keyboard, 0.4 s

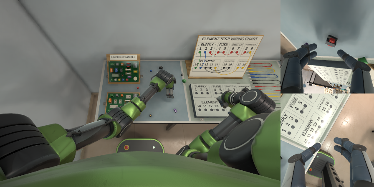R 458 657 221, 38 93 -1, 56 -24 -79, 34, tips 0 -26 145, 12 25 146, -12 25 146. L 222 827 392, 32 92 -24, 29 15 95, 53, tips 0 36 145, 12 -35 147, -12 -35 147. Base. Head 0 65. Camera 851, 0 91 42, 100 0 0

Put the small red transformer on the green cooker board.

R> d65 r8 s11 i4 e11 l2 L> d4 f4 w1
